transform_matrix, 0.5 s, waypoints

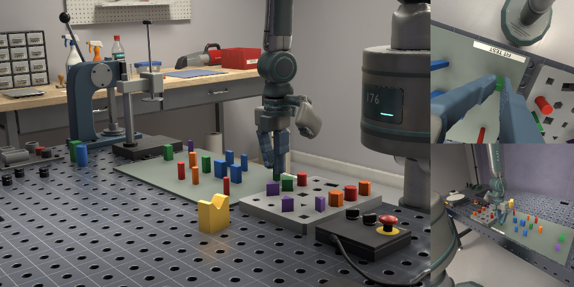R 461 -22 42, 0 0 -100, -24 97 0, 12. Base. Camera 1148 1090 425, -41 -88 -24, -90 43 -4
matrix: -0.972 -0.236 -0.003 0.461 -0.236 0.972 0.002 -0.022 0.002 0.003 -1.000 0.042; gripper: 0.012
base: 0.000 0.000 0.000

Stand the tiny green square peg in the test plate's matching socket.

matrix: -0.972 -0.234 -0.003 0.461 -0.234 0.972 0.003 -0.022 0.002 0.004 -1.000 0.060; gripper: 0.000
